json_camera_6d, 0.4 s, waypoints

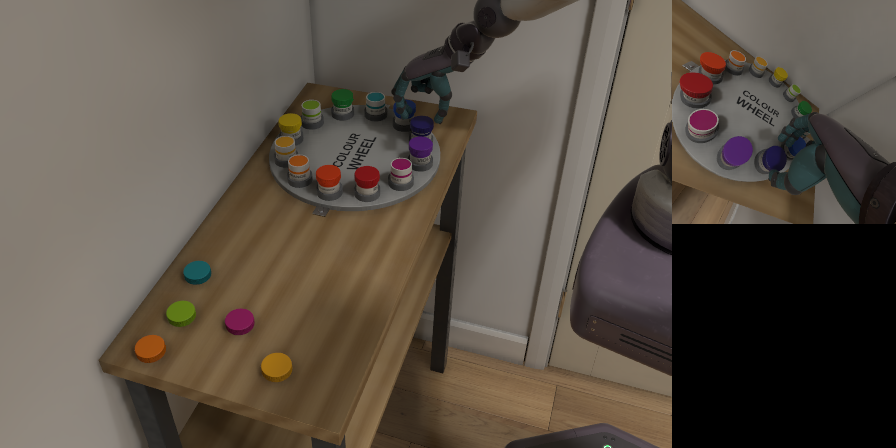R 156 -200 1379, 4 75 66, -91 -25 33, 45, tips 15 17 124, 24 77 125, 6 76 125, -10 40 65, -21 39 59. Base. Camera 848, -4 -75 -66
{"arm": {"position": [0.156, -0.200, 1.379], "rotation": [-0.409, 0.619, -0.671, -0.912, -0.246, 0.329], "gripper": 0.045, "thumb": [0.015, 0.017, 0.124], "index": [0.024, 0.077, 0.125], "middle": [0.006, 0.076, 0.125], "ring": [-0.010, 0.040, 0.065], "little": [-0.021, 0.039, 0.059]}, "base": [0.000, 0.000, 0.000]}

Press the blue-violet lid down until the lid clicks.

{"arm": {"position": [0.156, -0.201, 1.378], "rotation": [-0.409, 0.618, -0.672, -0.912, -0.246, 0.329], "gripper": 0.015, "thumb": [0.015, 0.033, 0.124], "index": [0.024, 0.062, 0.125], "middle": [0.006, 0.061, 0.125], "ring": [-0.010, 0.040, 0.066], "little": [-0.021, 0.039, 0.059]}, "base": [0.000, 0.000, 0.000]}
